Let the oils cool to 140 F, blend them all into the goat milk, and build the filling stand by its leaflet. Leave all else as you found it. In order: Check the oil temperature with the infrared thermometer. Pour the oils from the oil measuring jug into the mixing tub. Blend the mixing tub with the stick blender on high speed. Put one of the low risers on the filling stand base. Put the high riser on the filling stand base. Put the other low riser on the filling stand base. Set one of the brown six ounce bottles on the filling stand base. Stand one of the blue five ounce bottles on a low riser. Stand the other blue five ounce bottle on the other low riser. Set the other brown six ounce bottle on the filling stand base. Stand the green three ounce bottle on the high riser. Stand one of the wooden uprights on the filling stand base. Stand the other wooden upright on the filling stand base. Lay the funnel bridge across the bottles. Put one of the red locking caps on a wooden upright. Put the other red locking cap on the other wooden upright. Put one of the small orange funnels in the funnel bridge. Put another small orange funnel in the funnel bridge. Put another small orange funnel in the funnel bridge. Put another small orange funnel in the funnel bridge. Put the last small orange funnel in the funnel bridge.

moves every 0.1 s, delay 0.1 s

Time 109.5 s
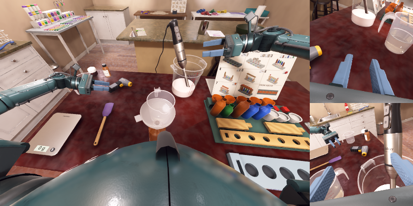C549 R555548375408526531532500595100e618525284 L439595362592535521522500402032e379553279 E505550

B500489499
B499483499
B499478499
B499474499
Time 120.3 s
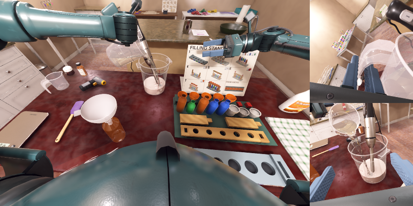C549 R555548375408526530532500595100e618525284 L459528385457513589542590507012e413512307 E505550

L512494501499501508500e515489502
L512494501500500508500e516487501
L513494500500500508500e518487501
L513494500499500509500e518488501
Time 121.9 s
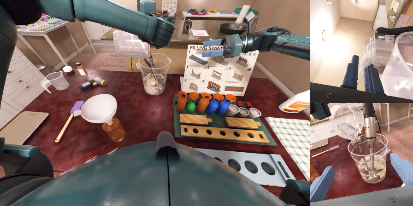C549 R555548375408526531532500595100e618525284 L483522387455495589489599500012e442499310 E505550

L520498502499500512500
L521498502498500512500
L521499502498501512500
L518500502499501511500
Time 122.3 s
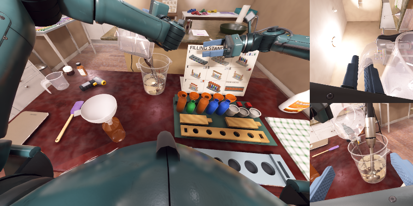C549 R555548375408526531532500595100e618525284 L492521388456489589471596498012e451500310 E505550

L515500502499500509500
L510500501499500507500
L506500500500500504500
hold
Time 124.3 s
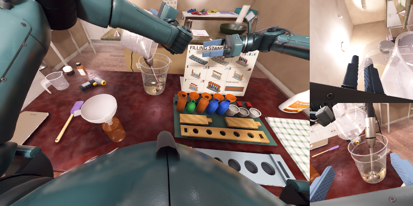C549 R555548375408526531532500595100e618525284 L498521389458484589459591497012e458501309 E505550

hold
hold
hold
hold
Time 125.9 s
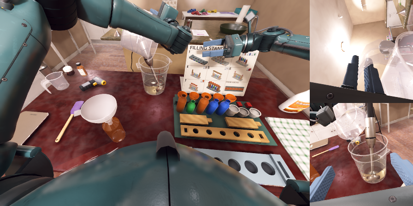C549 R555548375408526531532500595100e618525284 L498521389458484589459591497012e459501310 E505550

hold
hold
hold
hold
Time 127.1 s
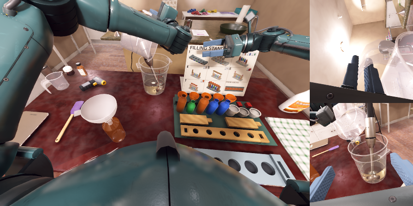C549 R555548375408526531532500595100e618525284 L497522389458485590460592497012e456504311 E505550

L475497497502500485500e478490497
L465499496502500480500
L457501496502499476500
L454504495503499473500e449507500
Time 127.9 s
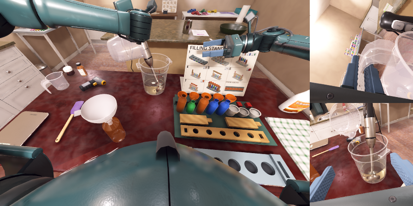C549 R555548375408526530532500595100e618525284 L465524385456509589527596504012e423505309 E505550

L455518495504499472500
L459520495503500473500
L468523495501503475500
L478528494498507478500
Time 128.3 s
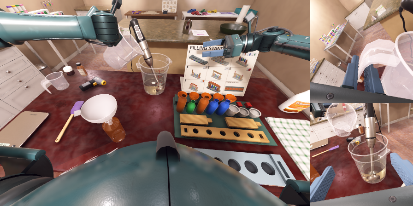C549 R555548375408526530532500595100e618525284 L447532383463522590564577507012e402514301 E505550

L489533494496513481500
L499536493495518484500
L507538492493522487500e473517471
L513539491492525489500
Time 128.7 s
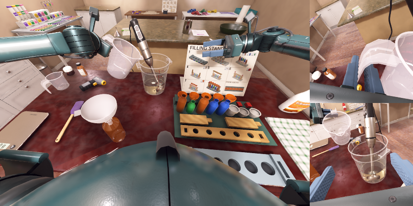C549 R555548375408526530532500595100e618525284 L443547380491535593582556487012e386524290 E505550

L514538490492526489500
L514539489492525489500
L513539489492525489500
L512533490493523489500e496500492
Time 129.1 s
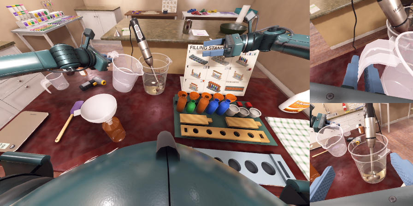C549 R555548375408526530532500595100e618525284 L450566375537546581575537445012e377531277 E505550

L508520493496515492500e499494497
L505511495498509496500
L505510496498507497500
L503509498498506497500e502497503
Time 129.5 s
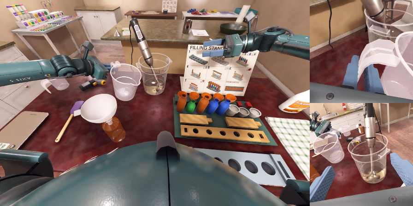C549 R555548375408526531532500595100e618525284 L452573373553546572568528432012e377530276 E505550

L502510498498506497500e499508500
L502511497498507497500e498517499
L502511496498507497500
L505515494497510496500
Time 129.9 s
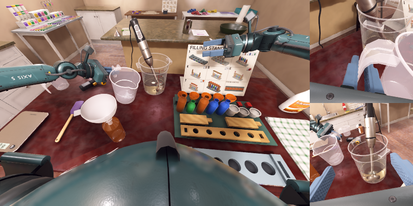C549 R555548375408526531532500595100e618525284 L453578372562545564562523425012e377532277 E505550

L506519493496513494500
L506521492495515493500
L508522490495516493500
L509528488495519492500
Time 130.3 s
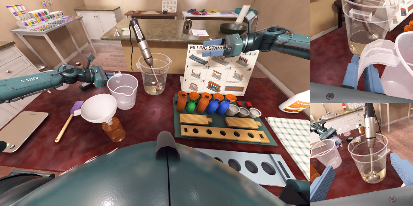C549 R555548375408526531532500595100e618525284 L456586369577543548547513413012e377544277 E505550

L508530488495519491500
L506527491495516492500
L505523494496511495500
L503517496498506498500
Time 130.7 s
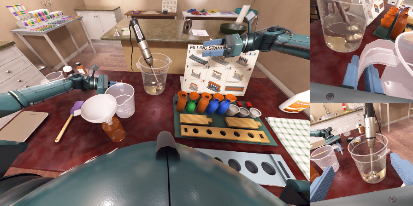C549 R555548375409526531532500595100e618525284 L459599364591535522523501403012e384556284 E505550

L501512498
L500508499
L500504500
hold
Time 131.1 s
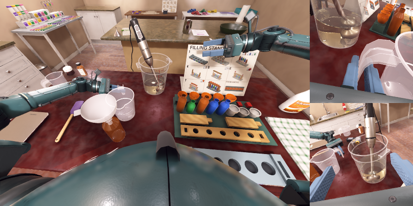C549 R555548375408526531532500595100e618525284 L459603363592534520521500402012e385558285 E505550

hold
hold
hold
hold
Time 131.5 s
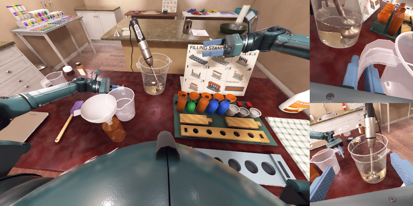C549 R555548375408526531532500595100e618525284 L459603363592535520521500402012e385558285 E505550

L500500500500500500518
hold
hold
hold
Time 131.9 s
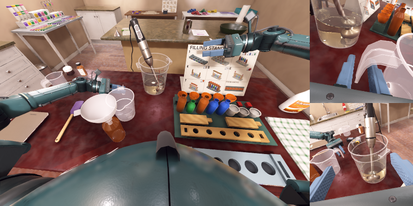C549 R555548375408526531532500595100e618525284 L459603364592535520521501402029e385558285 E505550

hold
L496499499
L491497498
L483493496
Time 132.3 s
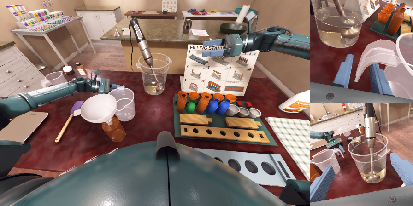C549 R555548375408526530532500595100e618525284 L458603363592535520521500402030e385558285 E505550

L477490495e491490492
L474486498499499498500e492490493
L476482502499498497540
L486476511497496495540
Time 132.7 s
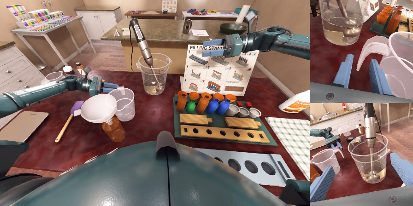C549 R555548375408526530532500595100e618525284 L448598362592533521522499402030e382555282 E505550

L499471520496494493540
L511466530495491490540
L519463536493489488540
L522462539493489488540
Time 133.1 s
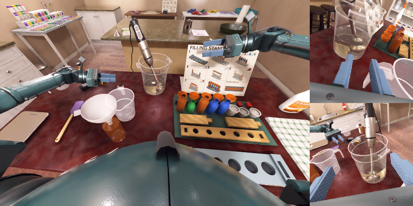C549 R555548375408526531532500595100e618525284 L449585372593524529532489406031e382553283 E505550

L523461540493488488540
L523461541493488487537
L522461540493488487500e518493522
L521462538493489488500
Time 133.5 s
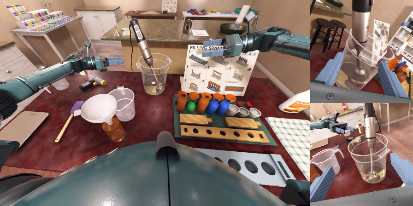C549 R555548375408526531532500595100e618525284 L459568390590511542543472414067e389553292 E505550

L520462535494490490500
L518466529496492492500
L515471522497494494500
L510479513
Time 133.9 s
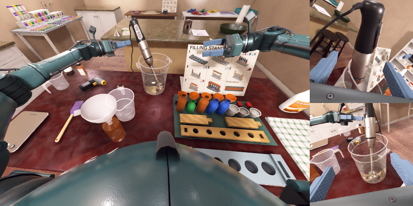C549 R555548375408526531532500595100e618525284 L467552403585502553549459423082e397548301 E505550

L505487506499498499500
L501494502
hold
L500500500
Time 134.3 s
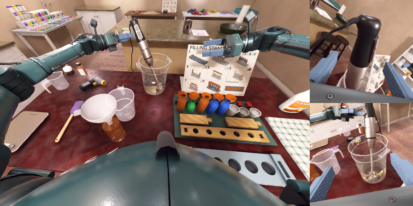C549 R555548375408526531532500595100e618525284 L469547406583502555550457425082e400546304 E505550

hold
hold
hold
hold
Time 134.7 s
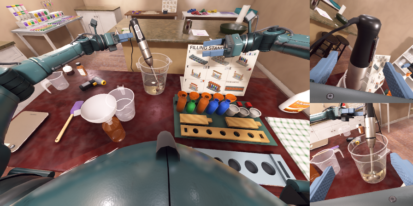C549 R555548375408526531532500595100e618525284 L469547406583502555550457425082e400546304 E505550

hold
L501500500
L504500502
L508499504
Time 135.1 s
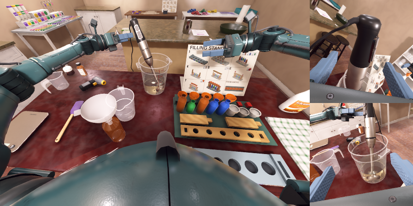C549 R555548375408526531532500595100e618525284 L470547406583502555550457425082e400546304 E505550

L514499507
L519499510
L521499512
L521500513501500500500
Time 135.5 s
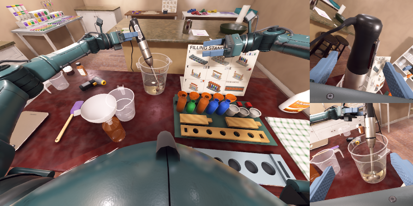C549 R555548375408526531532500595100e618525284 L476547410583502555550457425082e405546307 E505550

L521501513
L519501512500500500500
L514500509
L508500505
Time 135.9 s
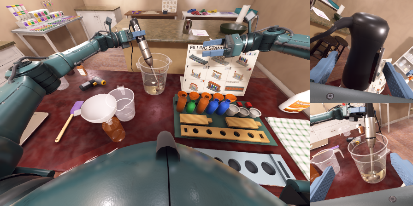C549 R555548375408526531532500595100e618525284 L485547415584501555550457425082e415546312 E505550

L503500502
L501499501
hold
L500500500500500500460
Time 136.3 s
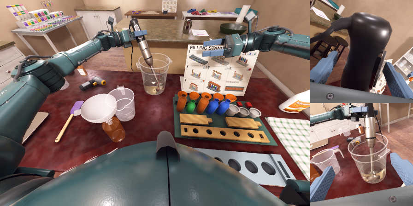C549 R555548375408526531532500595100e618525284 L486547416584501555550457425082e418545314 E505550

L500501500500500500460
L500500500500500500460
L500500500500500500460
L500500500500500500460
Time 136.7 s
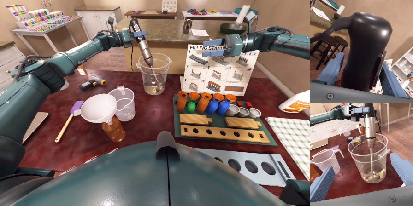C549 R555548375408526531532500595100e618525284 L486547416584501555550457425056e418545314 E505550

L499500500500500500460
L500500500500500500490
L500499500500500500490
L501498499500500500490
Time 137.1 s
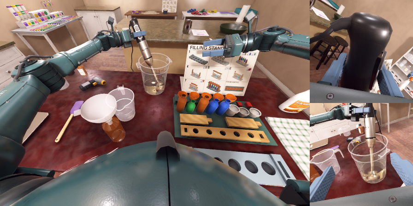C549 R555548375408526531532500595100e618525284 L486547416584501555550457425052e418545314 E505550

L503496497501500502500
L506494494502500504500
L511492490505500506500
L513491487506500507500
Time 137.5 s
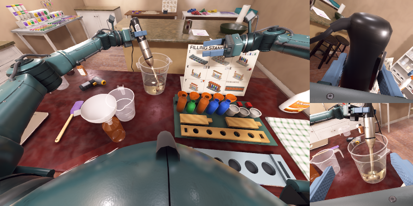C549 R555548375408526530532500595100e618525284 L488546414584504555552461424052e417544313 E505550

L514490486507500509500
L515490485508500509500
L516490484508500509500
L517491484507500509500
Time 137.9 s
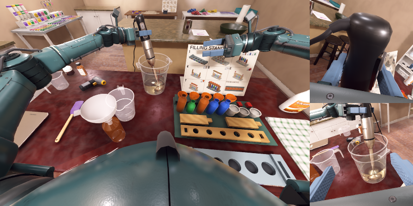C549 R555548375408526530532500595100e618525284 L495543408583509556556476421052e413540312 E505550

L516490485507500509500
L516490484506501508500
L514491485505501507500
L512492488505500506500
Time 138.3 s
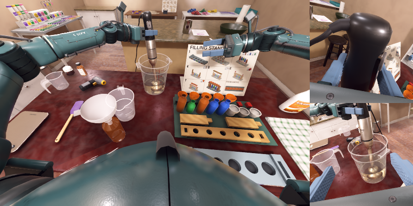C549 R555548375408526530532500595100e618525284 L502540401581515557558492419052e411532311 E505550

L508493492504500505500
L505495494503500503500
L500497499
L496498503
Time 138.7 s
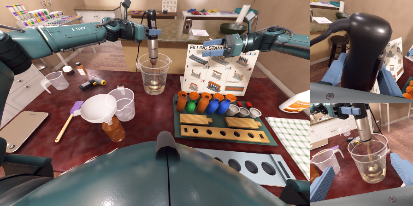C549 R555548375408526530532500595100e618525284 L505538398580517557558500419052e411526310 E505550

L492498503
L491498499
L490498493
L492498489
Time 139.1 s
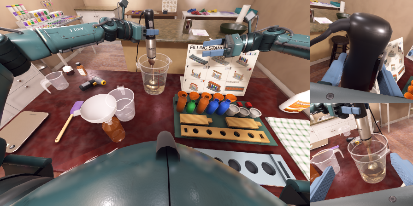C549 R555548375408526530532500595100e618525284 L502539399580517558558500419052e410527309 E505550

L498498488
L503498489
L504498493
hold
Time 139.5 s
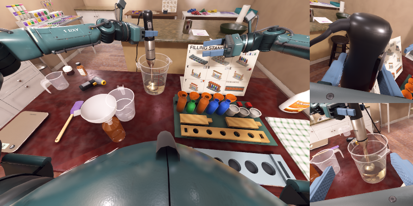C549 R555548375408526530532500595100e618525284 L501539395580517557558500419052e406526307 E505550

hold
hold
hold
hold
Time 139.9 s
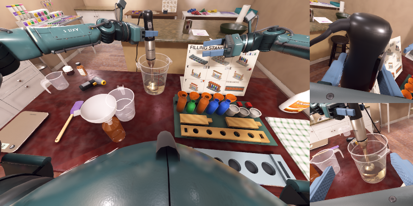C549 R555548375408526530532500595100e618525284 L501539395580517557558500419052e406526307 E505550

L500497499
hold
hold
hold
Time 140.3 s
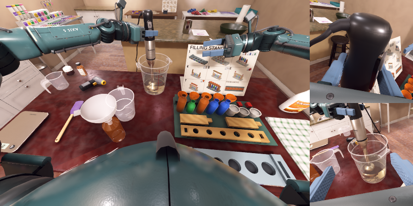C549 R555548375408526530532500595100e618525284 L501538395580517557558500419052e406525307 E505550

hold
hold
hold
hold
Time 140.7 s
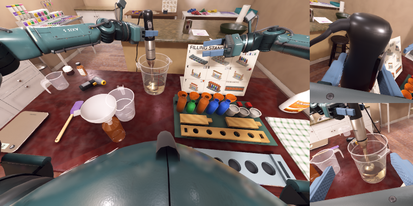C549 R555548375408526530532500595100e618525284 L501538395580517557558500419052e406525307 E505550

hold
hold
hold
hold
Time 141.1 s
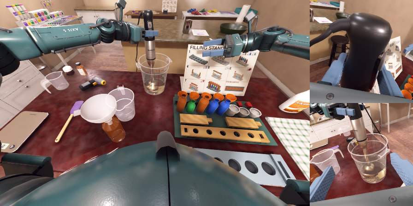C549 R555548375408526530532500595100e618525284 L501538395580517557558500419052e406525307 E505550

hold
L505497496500500501500
L510497493
L514497494
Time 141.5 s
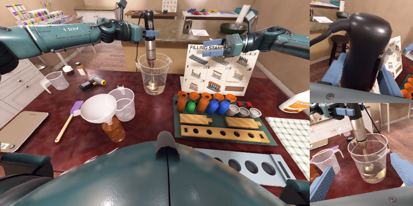C549 R555548375408526530532500595100e618525284 L503538394580518557558500419052e406524307 E505550

L513498497
L512498502
L511498505
L509498507
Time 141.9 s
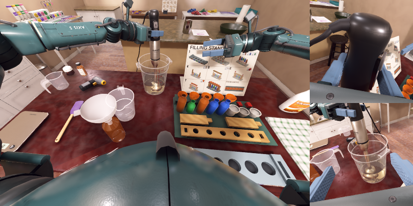C549 R555548375408526530532500595100e618525284 L508538394580518557558500419052e410522309 E505550

L507498509
L504498511
L501498512
L496497511501499500500
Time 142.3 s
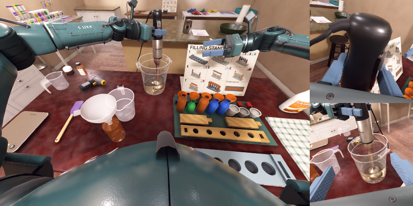C549 R555548375408526530532500595100e618525284 L511538398580518557558500419052e414524311 E505550

L494498510
L491498508
L489498506e498502500
L487499503
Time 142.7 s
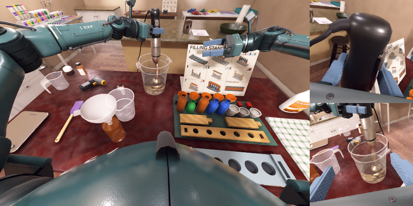C549 R555548375408526530532500595100e618525284 L508538403580518558559500419052e416526312 E505550

L488498500
L488498497
L489497493
L490497490
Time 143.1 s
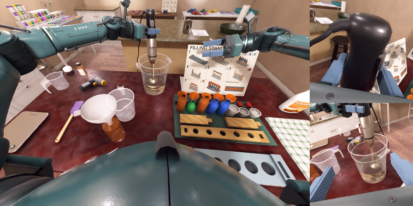C549 R555548375408526530532500595100e618525284 L503539403579518558559500419052e413527311 E505550

L492497489
L496498488
L499499487
L503498487
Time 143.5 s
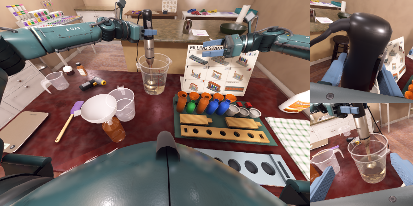C549 R555548375408526530532500595100e618525284 L500539398579518558559500419052e408526308 E505550

L505497488
L509498489
L511498492
L512498495
